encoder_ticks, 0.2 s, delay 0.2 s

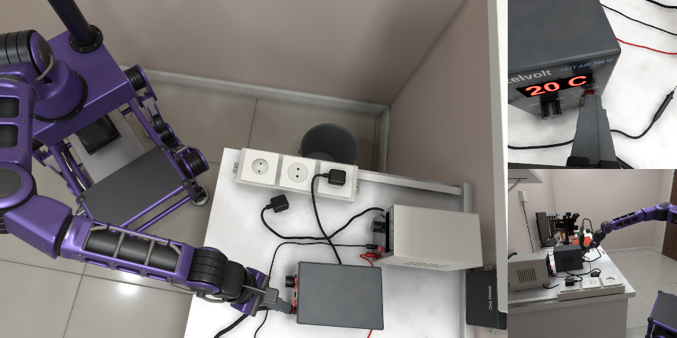R joints -155 -72 -113 74 -79 33 -161, 763 170 73, 57 34 -74, 52 -85 0, 0. Torso joints 19. Camera 707 129 934, -26 19 -95, 58 82 0
283,1225,761,2887,1153,2429,212,0,19

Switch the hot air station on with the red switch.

298,1233,763,2907,1152,2425,215,0,19
